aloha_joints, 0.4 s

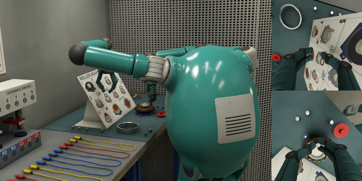R joints 101 22 -80 75 93 -84 -107, 471 64 80, 0 0 -100, -100 0 0, 3, tips 0 -11 145, 12 9 146, -12 9 147. L joints 87 89 -67 111 -77 90 100, 414 341 180, 0 1 -100, 54 84 1, 20, tips 0 19 146, 12 -17 147, -12 -18 147. Torso joints 476. Base. Camera -1209 794 577, 91 -34 -24, -36 -93 -3
[1.526, 1.558, -1.175, 1.944, -1.350, 1.576, 1.749, 0.16, 0.000, 0.019, 0.146, 0.012, -0.017, 0.147, -0.012, -0.018, 0.147, 1.757, 0.375, -1.394, 1.307, 1.621, -1.464, -1.859, 0.02, 0.000, -0.011, 0.145, 0.012, 0.009, 0.146, -0.012, 0.009, 0.147, 0.476, 0.000, 0.000, 0.000]

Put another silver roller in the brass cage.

[1.526, 1.557, -1.175, 1.944, -1.350, 1.577, 1.749, 0.16, 0.000, 0.019, 0.146, 0.012, -0.018, 0.147, -0.012, -0.019, 0.146, 1.742, 0.371, -1.401, 1.306, 1.607, -1.452, -1.859, 0.00, 0.000, -0.005, 0.143, 0.012, 0.005, 0.144, -0.012, 0.003, 0.144, 0.476, 0.000, 0.000, 0.000]
